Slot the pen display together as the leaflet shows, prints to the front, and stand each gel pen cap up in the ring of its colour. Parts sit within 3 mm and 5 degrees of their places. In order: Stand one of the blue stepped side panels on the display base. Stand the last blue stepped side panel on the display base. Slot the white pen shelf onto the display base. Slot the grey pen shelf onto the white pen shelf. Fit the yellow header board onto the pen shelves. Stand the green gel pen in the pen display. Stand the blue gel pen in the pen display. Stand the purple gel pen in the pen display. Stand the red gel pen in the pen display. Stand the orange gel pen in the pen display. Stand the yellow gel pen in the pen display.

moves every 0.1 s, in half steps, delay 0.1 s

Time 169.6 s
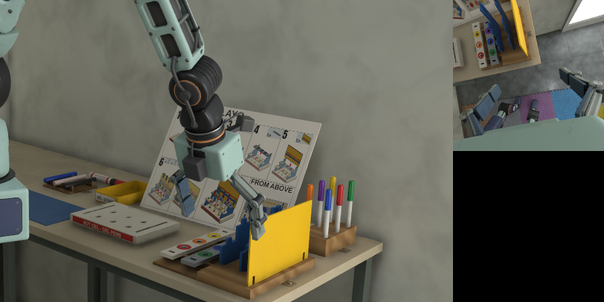C513 R506601561522591534581502442138e449463514

R508466627520506478500
R501460617524504480500e520514498
R498460599524502484500e519512497
R494466578522502490500e515512495
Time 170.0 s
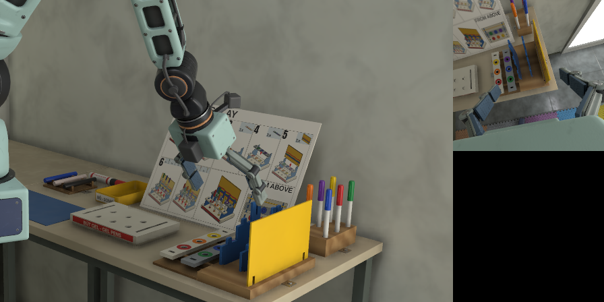C513 R508593592539580546579497438138e454466517

R495474554516502494500
R496484531510500498500
hold
hold
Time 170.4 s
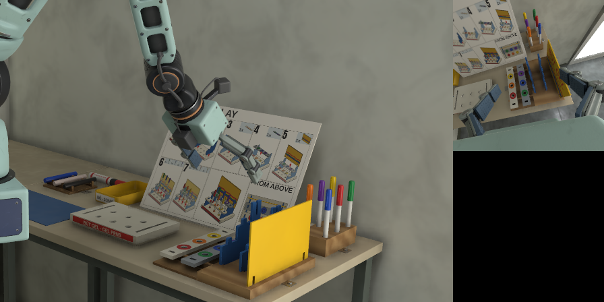C513 R507588603543574552578499437138e455467517

R500500500501500498500
hold
R500504500500500500460
R502520501500500500460
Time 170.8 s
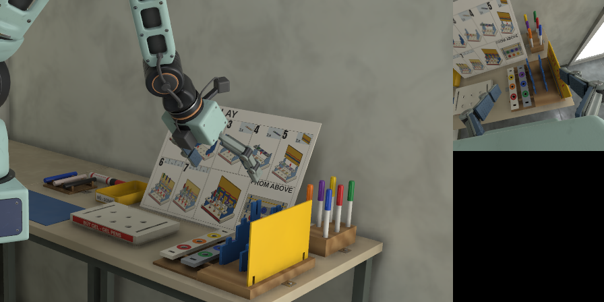C513 R507588603543573553578499437138e456467517

R503534503500500500460
R504544506500500500460
R505548504500500500460
R504550506500500500460
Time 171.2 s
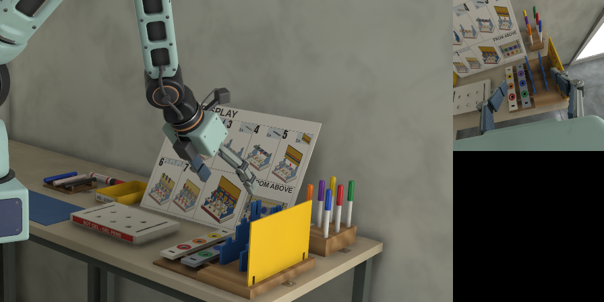C513 R507595603543573553578499437099e462472517

R504550506500500500460
R502550505500500500460
R502546505500498500468
R505540504
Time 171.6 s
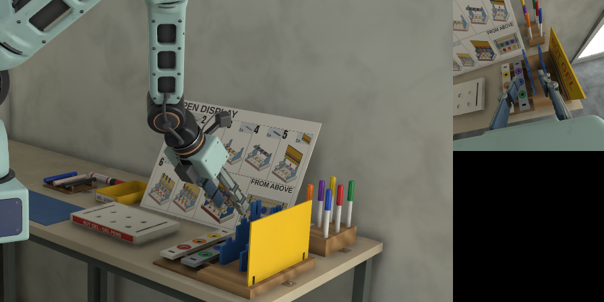C513 R508607605543573553578500438034e474485518

R503530503
R499516502
hold
hold
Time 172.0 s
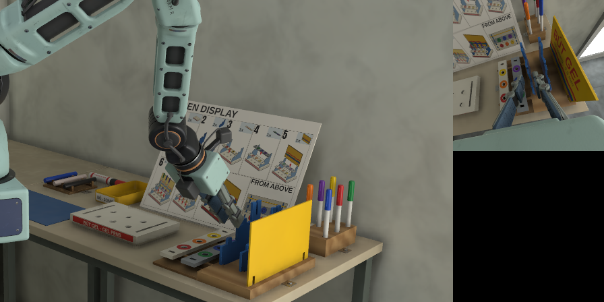C513 R509612605543573553578500438024e478489518

hold
R510514508500502500500
R516530518
R520538524e526536526
R519536523e524534525
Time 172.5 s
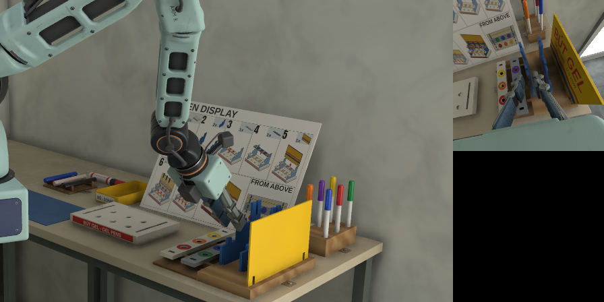C513 R511617608543573553578500437024e481494522

R514528519e518530518
R511520511e512522512
R505510504e505512509
hold
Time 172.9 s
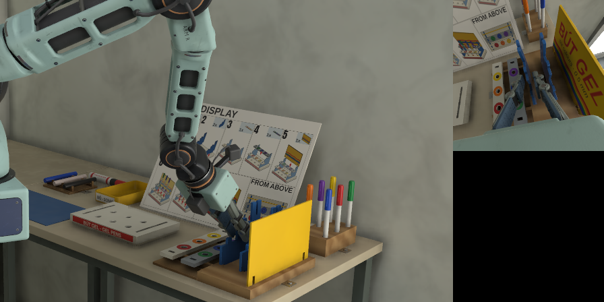C513 R514622612543573553578499437024e484499524

R500500500
hold
R500500500500500500476
hold
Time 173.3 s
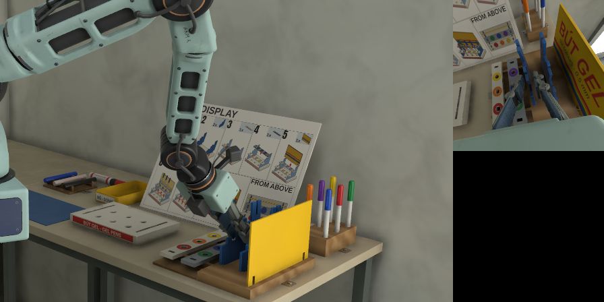C513 R514622612543573553578500437024e484499525

hold
hold
hold
hold
